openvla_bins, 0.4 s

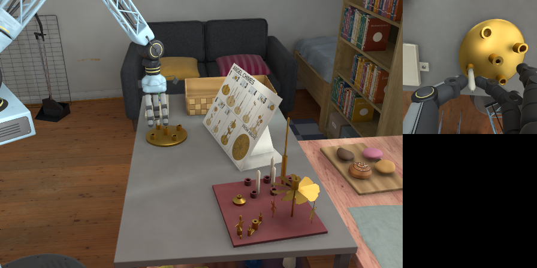R -190 -86 1670, 4 91 41, 16 40 -90, 10, tips 0 -16 174, 30 95 177, 0 18 177, -30 94 176. Camera 798, -2 -88 -48

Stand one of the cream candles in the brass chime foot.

136 103 102 127 107 120 69 128 115 130 128 143 119 128 143 129 128 143 120
